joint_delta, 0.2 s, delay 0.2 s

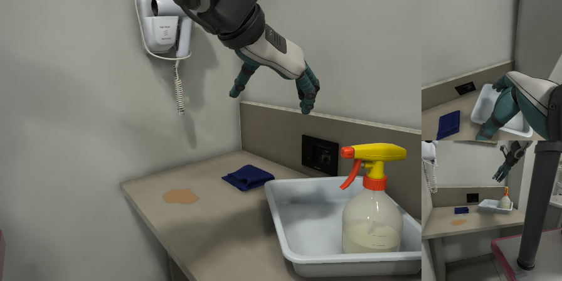R joints -35 10 -21 126 100 0 -35, 811 73 281, 25 57 -78, 82 -56 -15, 96, tips 15 -12 123, 21 106 124, 4 106 125, -13 107 122. Camera 464 -328 362, 47 84 -29, 86 -51 -8

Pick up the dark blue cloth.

R313575347457568477517500t500500500i500500500r500500500
